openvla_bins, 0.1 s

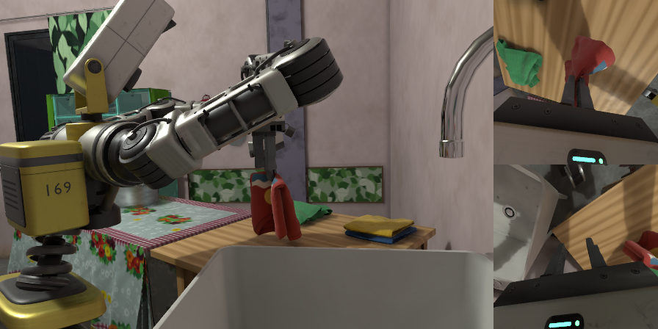R 40 -2 899, 5 99 11, -46 -8 89, 39. L 77 32 1223, 18 95 27, -66 32 -68, 6. Base. Camera 400, -5 -99 -12

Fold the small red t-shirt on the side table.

128 128 128 128 128 128 90 128 127 128 130 137 131 17 128 128 128
